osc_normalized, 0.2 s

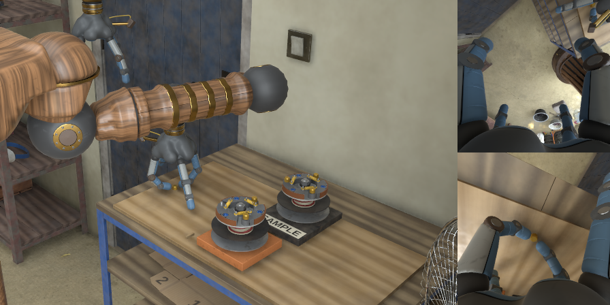R 628 -120 17, 0 0 -100, 79 -61 0, 22, tips 0 -21 163, 145 0 159, 0 21 163, -146 0 158. L 665 188 312, 0 0 -100, 0 -100 0, 195, tips 0 110 179, 110 0 179, 0 -110 179, -110 0 179. Camera -689 -1043 900, 79 44 -43, 50 -87 2

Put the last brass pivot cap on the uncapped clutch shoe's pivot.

[0.001, 0.002, -0.007, 0.000, 0.000, 0.000, 0.81, 0.000, 0.019, 0.000, 0.000, 0.000, 0.000, 0.000, -0.020, 0.000, 0.000, 0.000, 0.000, 0.000, 0.000, 0.000, 0.000, 0.000, 0.000, -1.00, 0.000, 0.000, 0.000, 0.000, 0.000, 0.000, 0.000, 0.000, 0.000, 0.000, 0.000, 0.000]
